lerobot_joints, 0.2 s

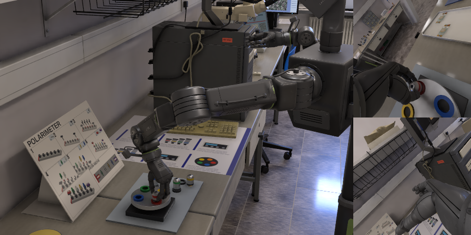R joints 7 43 33 139 70 -68 91, 443 -272 471, 48 86 -15, 87 -49 -6, 81, tips 13 -10 103, 18 89 104, 3 90 105, -11 90 102, -24 88 86. L joints 90 57 -124 85 102 -81 -164, 429 393 89, 19 -3 -98, 97 -13 19, 20, tips 11 -23 104, 20 -56 105, 5 -56 106, -9 -36 47, -18 -35 43. Torso joints 779. Base. Camera -402 1450 871, 54 -76 -36, -81 -58 0
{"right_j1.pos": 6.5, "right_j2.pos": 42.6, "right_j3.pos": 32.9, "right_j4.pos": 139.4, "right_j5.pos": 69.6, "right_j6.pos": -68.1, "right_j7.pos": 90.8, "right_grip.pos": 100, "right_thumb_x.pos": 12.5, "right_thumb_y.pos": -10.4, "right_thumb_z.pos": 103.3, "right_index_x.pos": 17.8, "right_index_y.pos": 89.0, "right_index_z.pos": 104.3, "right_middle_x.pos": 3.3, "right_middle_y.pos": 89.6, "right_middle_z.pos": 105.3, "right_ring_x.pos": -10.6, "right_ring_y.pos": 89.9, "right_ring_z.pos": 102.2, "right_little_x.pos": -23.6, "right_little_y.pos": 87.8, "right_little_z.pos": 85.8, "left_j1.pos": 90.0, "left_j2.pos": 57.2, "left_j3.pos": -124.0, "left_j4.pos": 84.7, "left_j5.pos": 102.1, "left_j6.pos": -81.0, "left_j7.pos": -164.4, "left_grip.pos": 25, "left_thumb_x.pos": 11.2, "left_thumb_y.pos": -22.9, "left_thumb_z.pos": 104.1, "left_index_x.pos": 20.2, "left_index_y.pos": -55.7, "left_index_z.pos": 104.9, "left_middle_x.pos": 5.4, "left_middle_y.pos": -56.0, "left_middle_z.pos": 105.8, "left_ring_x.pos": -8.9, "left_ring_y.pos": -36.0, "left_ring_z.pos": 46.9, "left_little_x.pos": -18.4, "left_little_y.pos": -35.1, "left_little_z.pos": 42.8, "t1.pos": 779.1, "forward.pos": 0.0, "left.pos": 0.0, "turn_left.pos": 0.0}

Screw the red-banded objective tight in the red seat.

{"right_j1.pos": 6.5, "right_j2.pos": 42.5, "right_j3.pos": 32.9, "right_j4.pos": 139.4, "right_j5.pos": 69.6, "right_j6.pos": -68.1, "right_j7.pos": 90.7, "right_grip.pos": 100, "right_thumb_x.pos": 12.5, "right_thumb_y.pos": -10.3, "right_thumb_z.pos": 103.3, "right_index_x.pos": 17.8, "right_index_y.pos": 89.0, "right_index_z.pos": 104.3, "right_middle_x.pos": 3.3, "right_middle_y.pos": 89.6, "right_middle_z.pos": 105.3, "right_ring_x.pos": -10.6, "right_ring_y.pos": 89.9, "right_ring_z.pos": 102.2, "right_little_x.pos": -23.6, "right_little_y.pos": 87.8, "right_little_z.pos": 85.8, "left_j1.pos": 89.3, "left_j2.pos": 58.0, "left_j3.pos": -122.7, "left_j4.pos": 83.5, "left_j5.pos": 105.1, "left_j6.pos": -80.3, "left_j7.pos": -158.4, "left_grip.pos": 27, "left_thumb_x.pos": 11.2, "left_thumb_y.pos": -22.3, "left_thumb_z.pos": 104.0, "left_index_x.pos": 19.9, "left_index_y.pos": -56.4, "left_index_z.pos": 105.1, "left_middle_x.pos": 5.4, "left_middle_y.pos": -58.0, "left_middle_z.pos": 105.8, "left_ring_x.pos": -9.1, "left_ring_y.pos": -36.2, "left_ring_z.pos": 46.6, "left_little_x.pos": -17.9, "left_little_y.pos": -34.6, "left_little_z.pos": 43.2, "t1.pos": 779.3, "forward.pos": 0.1, "left.pos": 0.0, "turn_left.pos": 0.0}
